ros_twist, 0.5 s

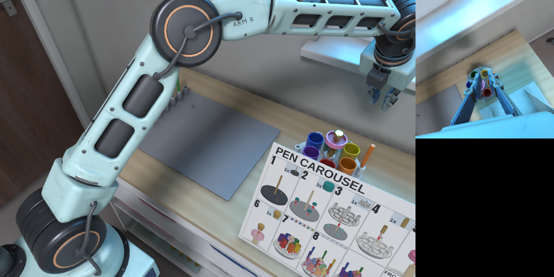R 668 -345 337, 43 -11 -90, -26 -97 0, 19. Base. Camera -7 -331 822, 53 40 -74, 57 -82 -4

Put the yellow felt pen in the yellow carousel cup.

twist: {linear: {x: -0.047, y: 0.218, z: 0.006}, angular: {x: -0.01, y: -0.02, z: 0.21}}
gripper: {position: 0.019}
cmd_vel: {linear: {x: 0.000, y: 0.000}, angular: {z: 0.000}}
